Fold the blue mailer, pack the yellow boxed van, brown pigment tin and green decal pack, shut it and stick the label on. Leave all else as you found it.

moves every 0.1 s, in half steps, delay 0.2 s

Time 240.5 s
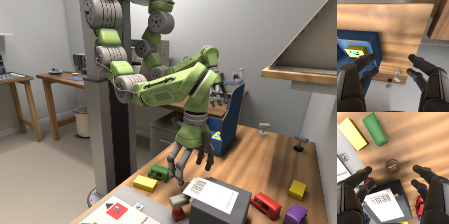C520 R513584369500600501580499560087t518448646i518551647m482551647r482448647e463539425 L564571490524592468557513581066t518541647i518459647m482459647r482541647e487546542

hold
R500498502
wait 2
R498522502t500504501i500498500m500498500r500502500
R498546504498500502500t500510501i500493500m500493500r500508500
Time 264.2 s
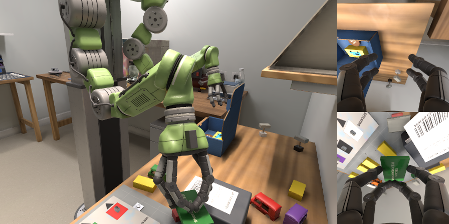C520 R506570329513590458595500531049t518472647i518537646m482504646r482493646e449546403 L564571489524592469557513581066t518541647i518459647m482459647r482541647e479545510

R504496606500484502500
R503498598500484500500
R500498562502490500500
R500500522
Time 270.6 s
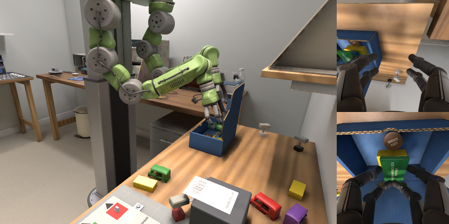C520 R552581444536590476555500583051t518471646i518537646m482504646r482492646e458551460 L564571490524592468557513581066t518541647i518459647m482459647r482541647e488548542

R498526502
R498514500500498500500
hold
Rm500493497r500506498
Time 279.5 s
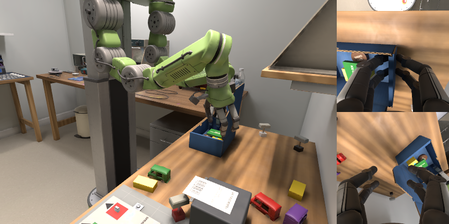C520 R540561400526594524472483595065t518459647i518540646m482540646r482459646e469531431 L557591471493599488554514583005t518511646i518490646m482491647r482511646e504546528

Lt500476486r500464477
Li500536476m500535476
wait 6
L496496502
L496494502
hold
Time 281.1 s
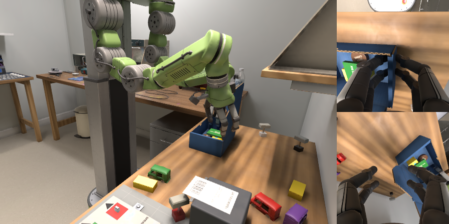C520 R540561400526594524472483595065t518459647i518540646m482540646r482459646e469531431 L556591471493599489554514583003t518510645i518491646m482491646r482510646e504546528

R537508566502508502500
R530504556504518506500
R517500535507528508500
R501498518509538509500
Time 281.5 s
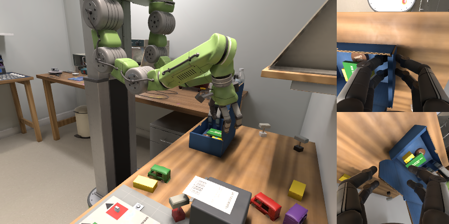C520 R547562411525594524476482595065t518459647i518540646m482540646r482459646e471533435 L556591472493599489554513583003t518510645i518491646m482491646r482510645e504546528

R491498511507542512500
R487498511505542512500
R489498517505542512500
R490500523505542514500
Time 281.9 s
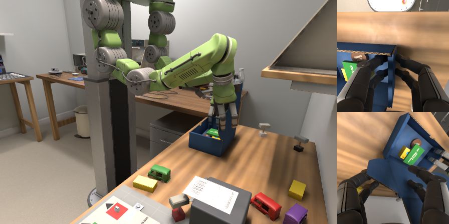C520 R548563415524595522506476597066t518458647i518540646m482541646r482459646e472535437 L556591472493599489554513583003t518510645i518491646m482491646r482510645e504546528

R488504535501540512500m500501501 L500498500498500500500
R487510543497538508500
R482520549490532503500t501503500 L498496500
R476530552484522495500m500501500
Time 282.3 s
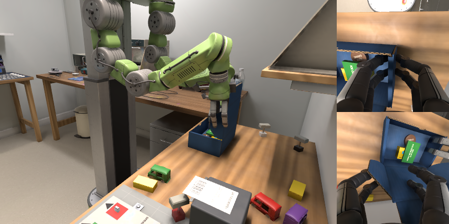C520 R546563421522596516537477590067t518457647i518540646m482541647r482459646e470537441 L556591472492599488554514583003t518510645i518491646m482491646r482510646e504546528

R484534553481514485500e443544546
R498534550480510477500t500504500
R519524541484504479500
R536512529491500483500t499500500
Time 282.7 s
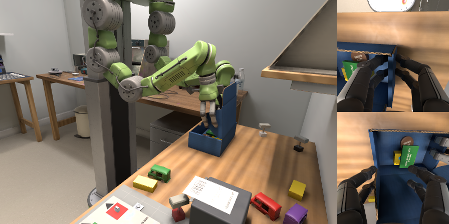C520 R543570431530595499550485585066t519459647i518540646m482541647r482456646e461546451 L556591472492599488554514583003t518510645i518491646m482491646r482510646e504546528

R545506517r500507500
R545504507500500496500t500498500m500499500r500508500
R538504497r500508500
R532502494r500508500
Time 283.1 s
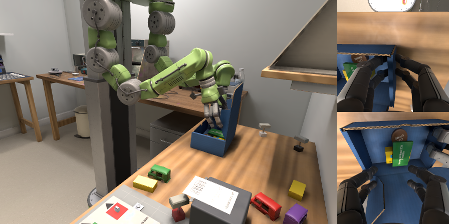C520 R551572436539592493550486586064t518460647i518540646m482542647r482455646e458550455 L556591472492599488553514583003t518509645i518490646m482492646r482511646e504546528

R518500495
hold
hold
R498498500r500504500
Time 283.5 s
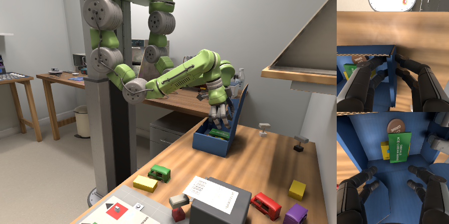C520 R557573435539592493550486586065t518459647i518540646m482541647r482460646e464549454 L557591471492599488553514584003t518509645i518490646m482492646r482511646e504546528

R482496501
R460494505
R448494506r500502501
R446494504500498502500
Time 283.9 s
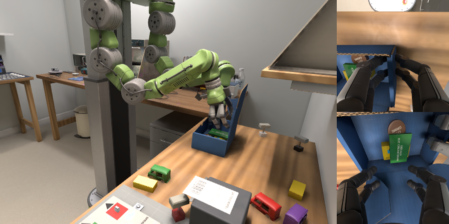C520 R554573435539592493550485586065t518459647i518540646m482541647r482462647e463549454 L556591471492599488553514584003t518509645i518490646m482492646r482511646e504546528

R446494496502498506500r500500501 Lt500477487i500537474r500463476
R445492490507500510500r500500499 L498498502500502500500
R447484486509500513500r500498499
R447474484507498518500r500497499 L500498500
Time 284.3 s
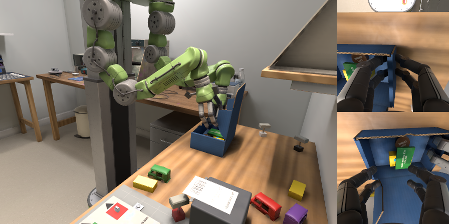C520 R543571435537593494549485586065t518459647i518540646m482541647r482462648e454551455 L556591472492599488554514583003t518509645i518490646m482492646r482511646e504546528

R468462496495480514500
R497450514479456510500
R512444523468442506500
R514442523464438505500
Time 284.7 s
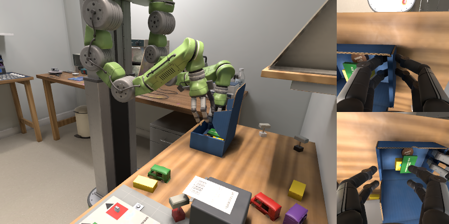C520 R534565434529596497541490591065t518459647i518540646m482541647r482459646e453547454 L556591471492599489554514583003t518509645i518490646m482492646r482511646e504546528

R514444523466438504500
R514444523466438504500
R512444521466438504500
R513442519466440502500
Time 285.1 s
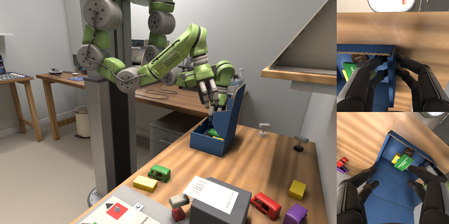C520 R538553438529595486495516599065t518459647i518540646m482541647r482459646e457538456 L556591472492599489554514583003t518509645i518490646m482492646r482511646e504546528

R521444511468440504500
R528442502468438504500
R539440487468438506500
R548442472470440506500
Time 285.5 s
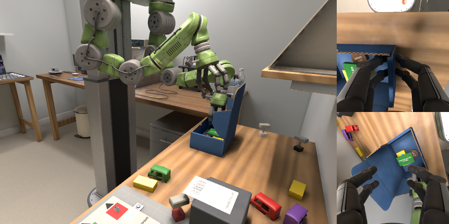C520 R543540441534591477451538579065t518459647i518540646m482541647r482459646e459530459 L556591472492599489554514583003t518509645i518490646m482492646r482511646e504546528

R536458477480458503500
hold
R498496498
hold
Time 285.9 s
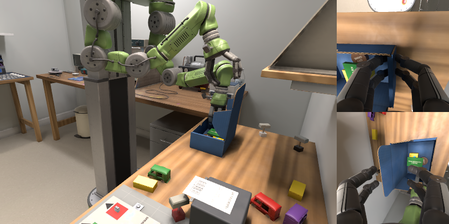C520 R551530436539588474426547548065t518459647i518540646m482541647r482459646e466522458 L557591472492599489554514583003t518509645i518490646m482492646r482511646e504546528

R496498500500500500500
hold
R504500498t500504500i500495500m500496500r500505500
R514500493502498502500t500510500i500490500m500490500r500510500
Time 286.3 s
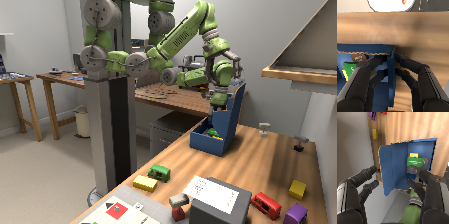C520 R551530436539588474426547548065t518459647i518540646m482541647r482459646e466522458 L556591472492599489554514583003t518509645i518490646m482492646r482511646e504546528

R521498486504498506500t500512500i500488500m500488500r500512500
R525498484504498506500t500512500i500488500m500488500r500512500
R525500484504498506500t500503499i500497499m500497499r500503499
R523500486504498506500t500511497i500485496m500484496r500515496
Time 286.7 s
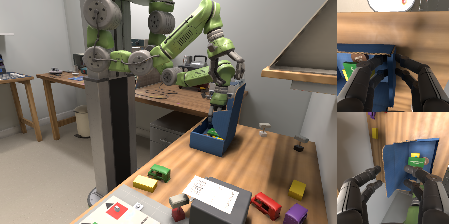C520 R555530434537590476424544548045t518470647i518531647m482531647r482469647e469520456 L556591472492599489554514583003t518509645i518490646m482492646r482511646e504546528

R523502486505498508500t500504500i500497500m500496500r500503500
R523506484505498508500i500498501m500498501r500502501
R519514487507500510500t500506498i500491498m500490497r500509498
R512526493507500512500t500500501i500501501m500501501r500500501
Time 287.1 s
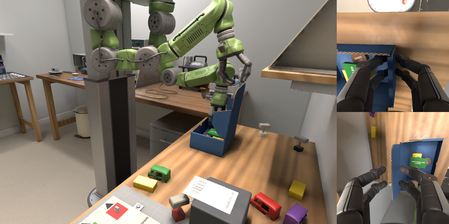C520 R560531431532593480421537549027t518478646i518521645m482521646r482478645e476516454 L556591472492599489554514583003t518509645i518490646m482492646r482511646e504546528

R504538498509500513500t500498501m500503501
R498544500509500515500r500495502
R494536502509500513500
R494518502
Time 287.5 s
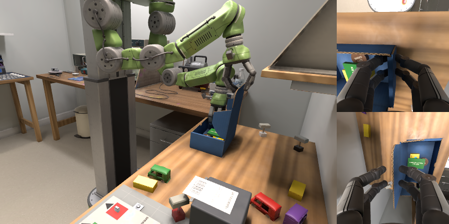C520 R563538429522597486418526551028t518478647i518522646m482521646r482479646e482514451 L556591472492599489554514583003t518509645i518490646m482492646r482511646e504546528

R496504500
hold
hold
Rt500505500i500495500m500496500r500505500
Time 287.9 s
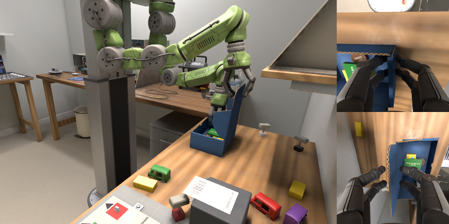C520 R562542430518598490417521551030t518477647i518523647m482523647r482478647e483514450 L556591472492599489554514583003t518509645i518490646m482492646r482511646e504546528

Rm500495500
Rt500505500i500495500m500495500r500505500
Rt500505500i500495500m500495500r500505500
Rt500505500i500495500m500495500r500505500
Rt500505500i500495500m500495500r500505500
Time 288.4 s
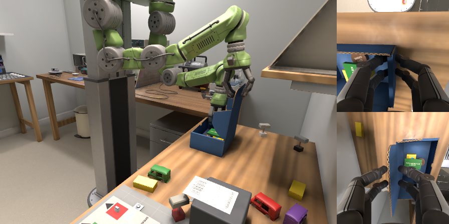C520 R562542429518598489417521551020t518482647i518518647m482519647r482482647e483514450 L556591472492599489554514583003t518509645i518490646m482492646r482511646e504546528

Rt500505500i500495500m500495500r500505500 Lm501534477
Rt500505500i500495500m500495500r500505500
Rt500505500i500495500m500495500r500505500
Rt500505500i500495500m500495500r500505500
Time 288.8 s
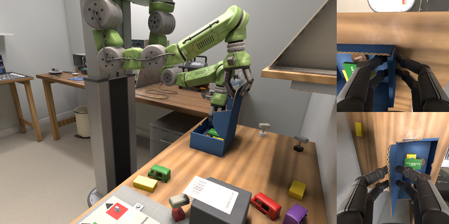C520 R562542430518598489417521551008t518488647i518513647m482513647r482488647e483514450 L556591472492599489554514583003t518509645i518490646m482492646r482511646e504546528

R494500502498500496500t500501500i500494500m500495500r500505500
R481504511491500489500t500506497i500490496m500491496r500509496
R475510514484500475500t500515492i500479489m500480489r500520489
R481516509475500458500t500523487i500471481m500471482r500531480
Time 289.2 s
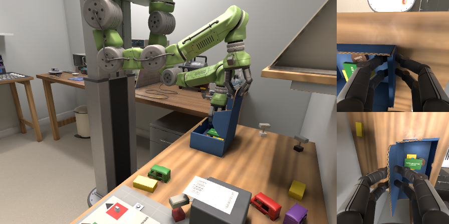C520 R562542430519598489417522551001t518492647i518509648m482509647r482492647e482515450 L556591472492599489554514583003t518509645i518490646m482492646r482511646e504546528

R490522503468500446500t500523487i500471481m500472482r500531480
R496530498466500442500i500473482m500473483
R500538496466500440500i500473483m500474484
R502546494466502440500i500472482m500472483
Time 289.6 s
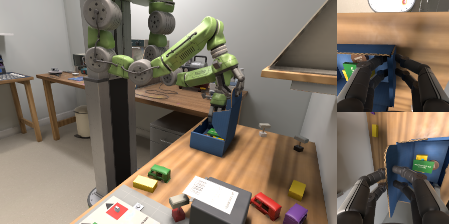C520 R560543431546584472428554544000t518492647i518506646m482506645r482493647e467532456 L556591472492599488554514583003t518509645i518490646m482492646r482511646e504546528

R504550494466502440500
R505552492466500442500
R507550489468500446500
R507548489470500448500
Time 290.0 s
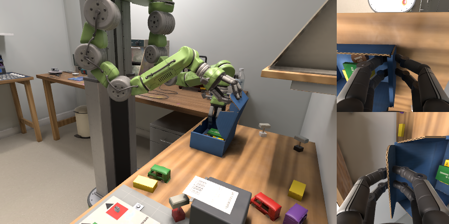C520 R561548430575546453461589525000t518493647i518505645m482506645r482493646e444550460 L556591472492599488554514583003t518509645i518490646m482492646r482511646e505546528

R507546491470500452500
R510544493475500458500
R510538493479498465500
R504528498484498477500
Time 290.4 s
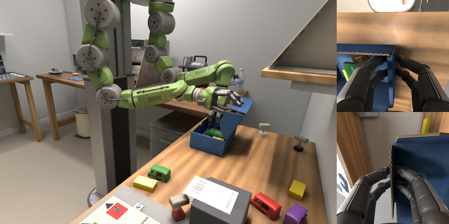C520 R564555428585502447499600501000t518493646i518506646m482506645r482493646e434558460 L556591471492599488554514583003t518509645i518490646m482491646r482510646e505546528

R498516500493498488500
Rt500521488i500470480m500471481r500529481
hold
R488496503507502514500
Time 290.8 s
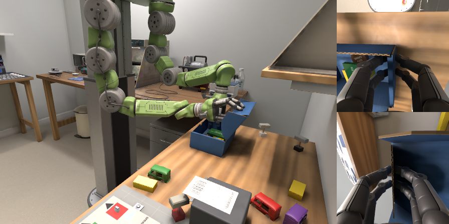C520 R566558427583479449518598489000t518494646i518506646m482506646r482494646e437561460 L556591471492599489554514583003t518509645i518490646m482492646r482511646e505546528

R478482508516502529500
R473474512521500535500
R467470516523500538500
R465468519523500540500t500520489r500528483
